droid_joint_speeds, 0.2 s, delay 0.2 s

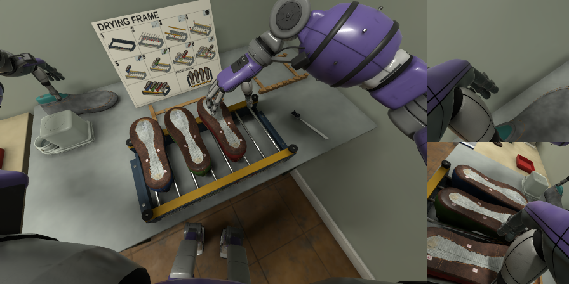R joints 91 32 -71 95 103 -77 -46, 426 -17 186, -9 -4 -100, -28 96 -1, 95, tips 15 -8 124, 21 101 125, 4 102 126, -13 102 122. L joints 47 61 -8 64 51 -59 10, 510 614 125, 0 0 -100, -89 -46 0, 95, tips 15 8 124, 21 -102 125, 4 -102 126, -13 -102 121. Torso joints 468. Base. Head 6 63. Camera 131 6 535, 45 5 -89, 10 -100 0

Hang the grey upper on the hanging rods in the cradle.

[0.00, 0.00, 0.00, 0.01, 0.00, 0.00, 0.00, 0.01, 0.000, 0.000, 0.000, 0.000, 0.000, 0.000, 0.000, 0.000, 0.000, 0.000, 0.000, 0.000, -0.03, -0.19, -0.04, -0.27, -0.09, 0.31, -0.08, 0.02, 0.000, 0.000, 0.000, 0.000, 0.000, 0.000, 0.000, 0.000, 0.000, 0.000, 0.000, 0.000, 0.000, 0.000, 0.000, 0.00, 0.00, 0.00]
